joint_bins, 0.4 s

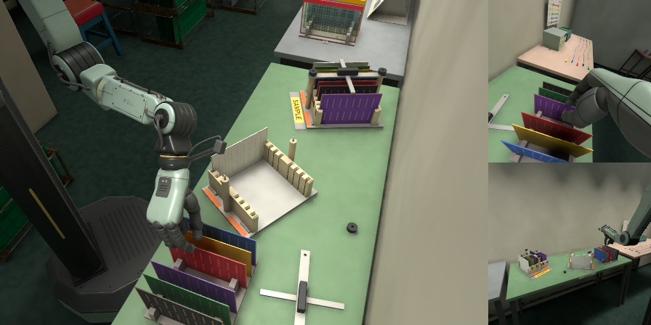R joints 71 19 79 -35 -73 86, 186 -632 208, 15 -30 -94, -85 -53 4, 3, tips 19 40 149, 22 72 150, 8 52 89, -14 49 80. Torso joints 840. Base. Camera 64 -1045 901, 36 58 -73, 85 -53 -1

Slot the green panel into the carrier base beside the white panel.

145 157 71 115 143 158 6 128 128 128 128 128 128 128 128 128 128 128 128 128 128 128 128
